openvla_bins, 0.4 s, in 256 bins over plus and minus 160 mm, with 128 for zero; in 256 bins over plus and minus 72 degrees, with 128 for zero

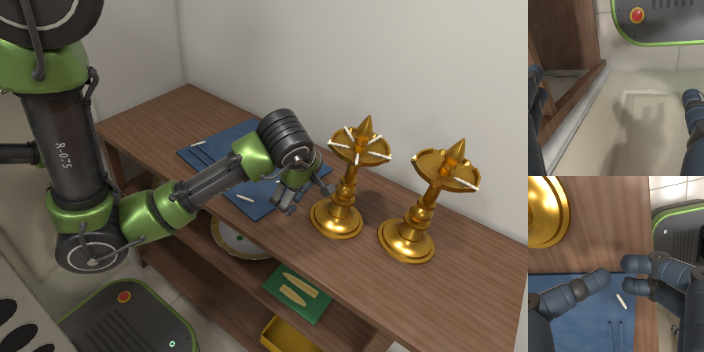R 63 63 736, -9 70 71, -69 47 -55, 8, tips 0 -13 129, 12 12 131, -12 12 131. L -551 125 1019, 6 66 75, -74 53 -41, 126, tips 0 75 145, 12 -74 147, -12 -74 147. Base. Camera 1466, 7 -74 -67

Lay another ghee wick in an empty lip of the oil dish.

74 110 187 126 111 110 15 128 128 128 128 128 128 128 128 128 128 128 128 128 128 128 255 128 128 128 128 128 128 128 128 128 128 128 128
